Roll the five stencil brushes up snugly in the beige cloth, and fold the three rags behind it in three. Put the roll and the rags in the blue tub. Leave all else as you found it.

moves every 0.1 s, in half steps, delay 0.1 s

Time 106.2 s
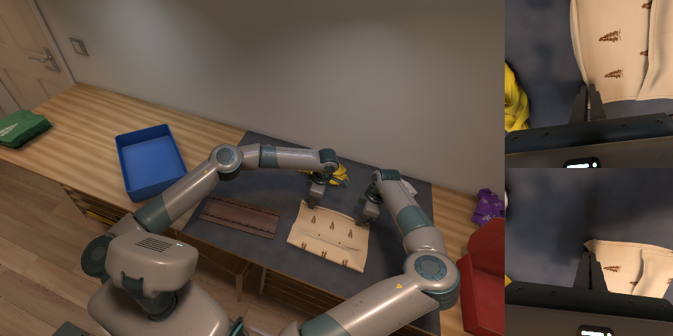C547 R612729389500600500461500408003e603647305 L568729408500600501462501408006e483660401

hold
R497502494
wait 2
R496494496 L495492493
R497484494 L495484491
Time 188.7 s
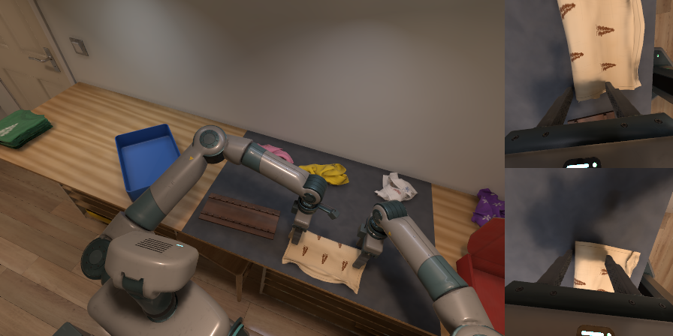C547 R601725353500600500461500408074e611649269 L550725374499600501460500408073e472643405

R498520498 L498520500
R498518498 L498518500
R498514498 L496514500
L496510500
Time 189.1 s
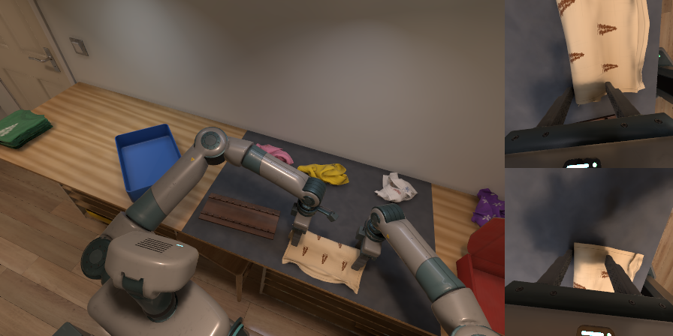C547 R601728353500600500461500408074e611650269 L550728374499600500460500408073e473646405

hold
R496500500
hold
hold
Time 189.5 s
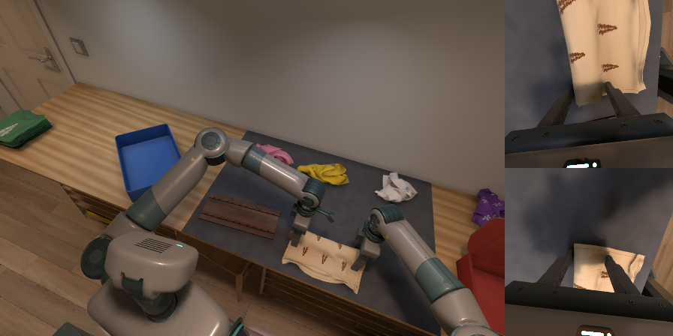C547 R601729353500600500461500408074e612651269 L550729374499600500461500408073e473646405

R498500500500500500492 L496500500500500500493
hold
hold
hold
L498500500502500500497
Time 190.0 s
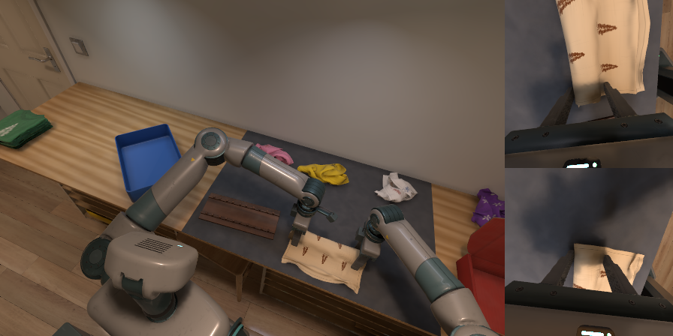C547 R601729353500600500461500408066e612651269 L550729374499600500461500408066e473646406

hold
R498498502500500498491 L498500502502500500494
hold
hold
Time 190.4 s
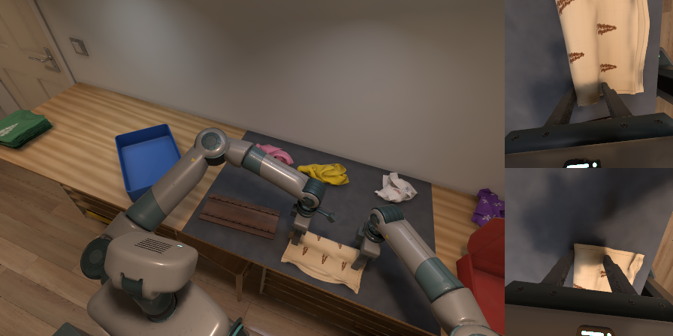C547 R601729353500600500461500408057e612651270 L550729374499600500461500408058e473646405

hold
R498498500502500500492 L498500502500500498492
hold
hold
